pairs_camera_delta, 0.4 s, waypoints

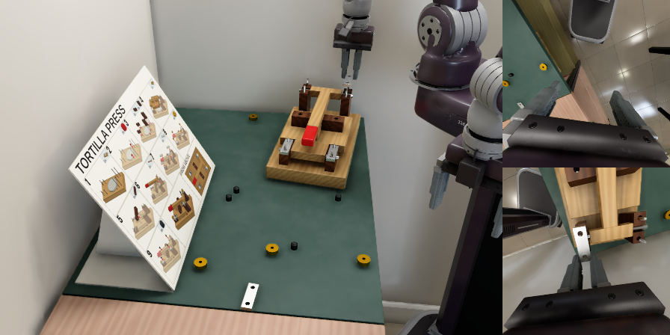R 259 -248 1408, 0 84 55, -96 -14 23, 19. L 347 73 864, 1 83 56, 73 38 -57, 94. Base. Camera 1602, -1 -83 -56

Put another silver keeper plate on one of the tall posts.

R: position x=+0 y=+2 z=+1 rotation rx=+0.0 ry=-0.3 rz=-0.6 grip=-19 | L: position x=+0 y=+0 z=+0 rotation rx=+0.1 ry=+0.0 rz=+0.0 | base forward=+0 left=+0 turn_left=+0.1
